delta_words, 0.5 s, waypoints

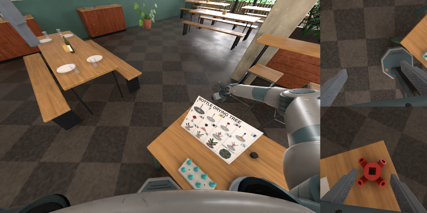R 455 715 652, -12 91 39, 96 0 29, 80. L -385 97 289, 0 100 0, 100 0 7, 128. Base. Camera 821, 0 77 64, 100 0 0

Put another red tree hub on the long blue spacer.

R left 9 down 58 away 19 ccw 5 L right 0 tipaway 0 B500500500
